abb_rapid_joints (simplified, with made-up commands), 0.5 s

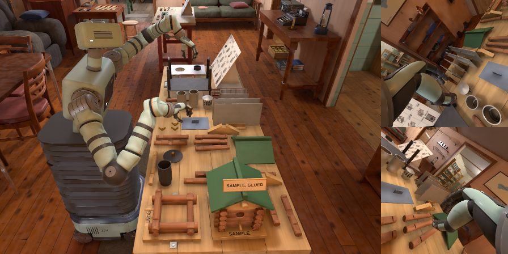R joints 41 55 -7 133 80 -80 44, 505 -157 192, 33 26 -91, 72 55 42, 32, tips 13 17 104, 18 62 105, 3 62 105. L joints 98 81 -46 110 121 -103 71, 531 229 330, 0 0 -100, -96 26 0, 33, tips 13 -17 105, 18 -62 105, 4 -62 105. Torso joints 149. Base. Camera 515 -1144 836, 1 82 -58, 100 -2 0
T_ROB_R: MoveAbsJ [41.1,55.4,-6.9,133.4,79.7,-79.5,44.0], v10, fine, tool0;
T_ROB_R: g_MoveTo 32.2;
T_ROB_R: Set_thumb [12.7,17.0,104.2];
T_ROB_R: Set_index [17.7,61.7,105.0];
T_ROB_R: Set_middle [3.1,61.8,105.0];
T_ROB_L: MoveAbsJ [98.0,81.5,-45.8,109.7,120.6,-102.6,70.9], v10, fine, tool0;
T_ROB_L: g_MoveTo 33.0;
T_ROB_L: Set_thumb [12.8,-16.7,104.6];
T_ROB_L: Set_index [17.7,-62.1,104.9];
T_ROB_L: Set_middle [3.5,-62.4,105.0];
Set_torso [149.1];
Set_base [0.0,0.0,0.0];

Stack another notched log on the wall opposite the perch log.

T_ROB_R: MoveAbsJ [56.5,36.2,-27.3,129.7,61.6,-82.6,44.0], v300, fine, tool0;
T_ROB_R: g_MoveTo 32.3;
T_ROB_R: Set_thumb [12.9,17.2,104.2];
T_ROB_R: Set_middle [3.1,61.2,105.0];
T_ROB_L: MoveAbsJ [97.8,81.5,-45.8,109.8,120.5,-102.4,70.8], v10, fine, tool0;
T_ROB_L: g_MoveTo 33.5;
T_ROB_L: Set_thumb [12.4,-16.1,103.8];
T_ROB_L: Set_index [17.7,-62.3,104.8];
T_ROB_L: Set_middle [3.6,-62.6,105.0];
Set_torso [150.0];
Set_base [-0.1,0.0,0.0];
